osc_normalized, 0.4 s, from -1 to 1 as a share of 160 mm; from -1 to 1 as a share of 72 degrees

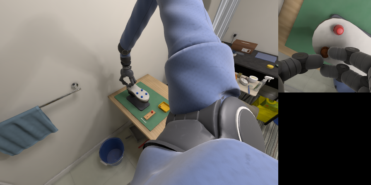R 689 -604 174, 0 0 -100, -95 -32 0, 0, tips 0 -13 159, 15 14 161, -15 3 157. Base. Head -50 44. Camera 109 -71 849, 46 -55 -70, -76 -65 0

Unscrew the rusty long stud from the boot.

[-0.022, -0.026, -0.001, -0.003, -0.003, 0.617, 1.00, 0.000, 0.000, 0.000, 0.000, 0.000, 0.000, 0.000, 0.000, 0.000, 0.000, 0.000, 0.000, 0.000, 0.000]
